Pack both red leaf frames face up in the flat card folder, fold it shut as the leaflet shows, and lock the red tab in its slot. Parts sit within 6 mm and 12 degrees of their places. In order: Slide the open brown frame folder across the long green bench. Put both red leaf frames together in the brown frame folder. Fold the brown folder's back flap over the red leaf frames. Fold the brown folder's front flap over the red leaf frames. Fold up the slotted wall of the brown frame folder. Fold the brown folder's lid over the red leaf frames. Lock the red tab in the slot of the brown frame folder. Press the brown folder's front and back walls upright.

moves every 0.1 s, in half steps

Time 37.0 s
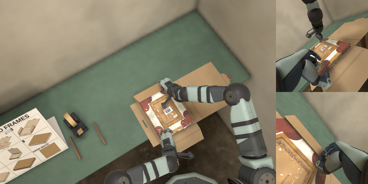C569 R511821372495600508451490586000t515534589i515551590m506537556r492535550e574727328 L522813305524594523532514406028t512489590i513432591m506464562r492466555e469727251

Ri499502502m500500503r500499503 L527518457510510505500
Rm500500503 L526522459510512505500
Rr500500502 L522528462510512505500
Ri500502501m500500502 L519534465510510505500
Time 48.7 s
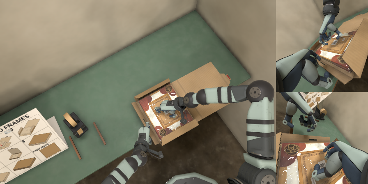C569 R512815335491597476406500535029t513511591i513568591m506536562r492534555e593723328 L495815312524595522509521403028t513489590i513433591m505463562r492466555e451727236

R499498498
R498498499
hold
R499500498
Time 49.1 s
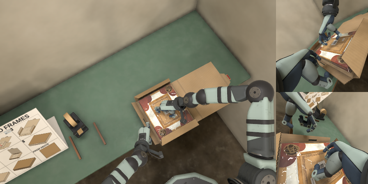C569 R511815335491597476406500535029t513511591i513568591m506536562r492534555e593723328 L495815312524595522508521403028t513489590i513433591m505463562r492466555e451727236

hold
hold
R541486513507504504500t500497502i500503502e551502496 L504490505501494489500t499503502i499496502
R581472527513510511500t500493506i499507506 L506482515501490481500t500507506i499493506
R601470525517514514500t500490510i500510510 L512482519500488477500t500510510i500490510
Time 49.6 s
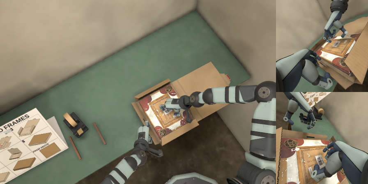C569 R520812338487597481408495539033t513508593i513571594m506536562r492534555e605723326 L496813314530593523514520403033t513492593i512429594m505463562r492466555e451728235

R601478517516512512500t500489511i500508511 L514486521500488477500t500511511i501490511
R581488506513508509500t501489508i500508508 L509492518499490482500t500511509i501490508
R558494500510506505500t501491504i500509503 L506498513499492488500t502509504
R549496496507506504500t500493500i500507499 L505498511501492489500t500507500i500494499
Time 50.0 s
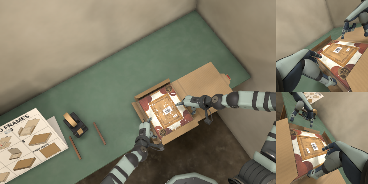C569 R538809341478597492412484544054t514494604i512585605m506536562r492534555e628729318 L499811318540588525523516404054t513506605i513415605m505463562r492466555e451730236

R549496496507506504500t499495499i501504499e568544462 L507498509501494489500t499505499
R543500492506504505500e539500470 L507498509501494489500
R541500490506504505500e503448482 L507500509499494490500
R544500494507506504500e490430486 L505500509499496490500
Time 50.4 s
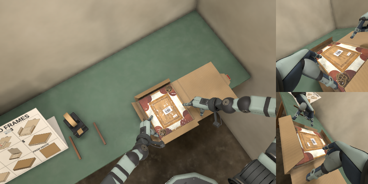C569 R547809341474597498414478547060t513489603i513588604m506536562r492534555e637729312 L500811321546585527529514405059t512511603i513415605m505463562r492466555e451732237

R546502493507506504500e487440489 L507500509501496489500
R552504491508506506500e485452492 L509502508501494489500
R571510486510508507500e489462491 L512502513500492485500
R592516480513512511500e492478494 L514504521501488481500
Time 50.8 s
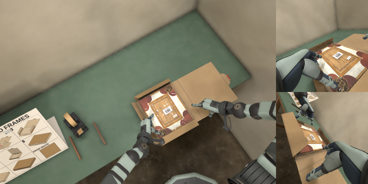C569 R559810339470595506418471549061t512489603i513589604m506536562r492534555e634718309 L502811324552580528535511407059t512511603i513415605m505463562r492466555e451735239

R600524478516514512500e495504506 L517508522500486477500
R599532476516514512500e502534516 L516512520500488477500
R595546475516514512500e514570521 L513518517500488477500
R587560475517514514500e531598514 L508524512500488479500
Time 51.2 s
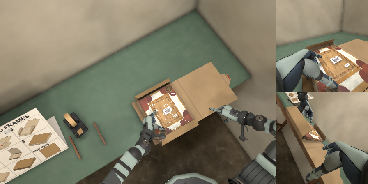C569 R580816335464591521426458553061t512489603i513589604m506536562r492534555e635723311 L506814329562571533545503411059t512511603i513415605m505463562r492466555e452743241

R562578478516512512500e550622492 L504526505501492487500
R537588485515512510500 L502526499
R513576496510508507500 L501526496
R496556507505504503500 L499524496
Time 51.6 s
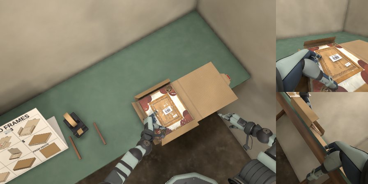C569 R589832332459585532433448553061t512489603i513589604m506536562r492534555e645748307 L507819330565567535548500412059t512511603i513415605m505463562r492466555e453748242

R485526521 L497518497
R483500528 Li499495498
R488468522 L499510496498500501500t496497501i497495498
R493442510 L499510496i497495498r500501501
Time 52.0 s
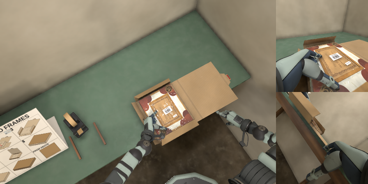C569 R587834338459585534434447553061t512489603i513588604m506536562r492534555e645749307 L507820330565567536547501412063t515513602i515413605m505463562r492466555e453749242

R485418500500496500500 Lt496496501i497495498
R473404493500490500500e451406533 Lt495495501i496496498
R460406493497480503500i499502499
R454418492495472504500i499503499 Lt494494501i495497498
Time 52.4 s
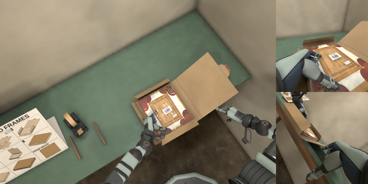C569 R581815337456585529430447549060t512489603i513587605m506536562r492534555e635730313 L507820330566567535547500412063t515513603i514410604m505463562r492467556e453749242

R455440496495474504500
R456460500495478504500i499504498 Lt493494502
R459470503495480504500i500504498 Li496499499
R459472503495480504500 Lt492494501r500499500
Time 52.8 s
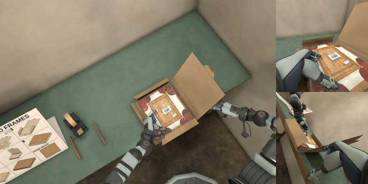C569 R572805337450585517424447538060t512489603i512587604m506536562r492534555e628719315 L507820330566567535547500412063t515512603i513410603m505463562r492467556e453749242

R456476504495480504500
R452480507495480504500i501505498 Lt492493501i497500499
R451484510494480502500i501506498
R449486512494480502500 Li497501500
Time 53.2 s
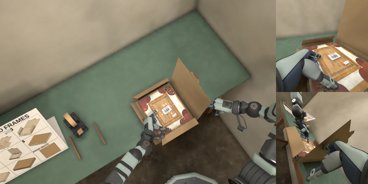C569 R562801338446584506420447528060t512489603i512588604m506536562r492534555e623716316 L507820330566566535547500412062t514512603i512410603m505463562r492466556e453749242

R444490516494476502500 Li498500500
R438498522494470502500i501503499 Lt492492502r500501500
R436514525496472501500e486542525
R443528525498476501500i501500500 Lt491492501i498501500
